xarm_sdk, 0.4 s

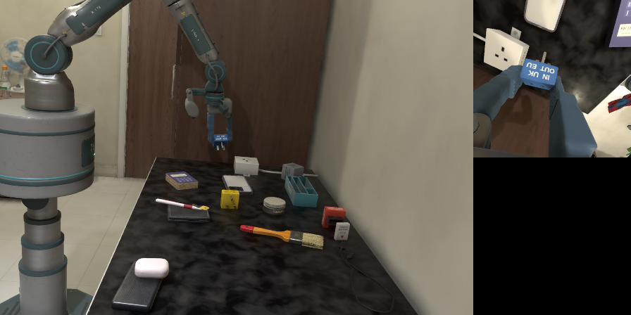R 581 76 940, 5 9 -100, -98 -17 -6, 49. Base. Camera 540 -1467 1309, 8 96 -27, 99 -6 10
arm.set_servo_cartesian([580.8, 75.8, 940.1, -176.5, 4.5, -80.1])
arm.set_gripper_position(463)
base.move(0.0, 0.0, 0.0)

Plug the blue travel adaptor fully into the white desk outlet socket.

arm.set_servo_cartesian([647.3, 87.9, 959.5, -178.1, 28.7, -85.2])
arm.set_gripper_position(374)
base.move(0.1, 0.1, 0.0)
